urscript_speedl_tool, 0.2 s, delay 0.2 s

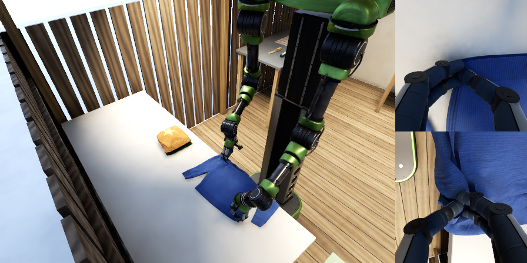R 115 1109 998, -25 93 -28, -62 -37 -69, 0, tips 0 -5 145, 12 2 148, -12 6 147. L 133 1114 614, -17 98 -5, -65 -7 76, 0, tips 0 5 144, 12 -5 146, -12 -7 145. Base. Camera 1134, -4 66 75, 100 5 0

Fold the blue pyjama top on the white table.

speedl(in_tool([0.000, 0.000, 0.000, 0.00, 0.00, 0.00]), a=5) # right
rq_move(255) # right
set_thumb([0.000, 0.000, 0.000]) # right
set_index([0.000, 0.000, 0.000]) # right
set_middle([0.000, 0.000, 0.000]) # right
speedl(in_tool([0.005, 0.006, -0.014, 0.15, -0.16, -0.03]), a=5) # left
rq_move(175) # left
set_thumb([0.000, 0.015, 0.005]) # left
set_index([0.000, -0.028, 0.003]) # left
set_middle([0.000, 0.000, 0.000]) # left
set_base([0.000, 0.000, 0.00])
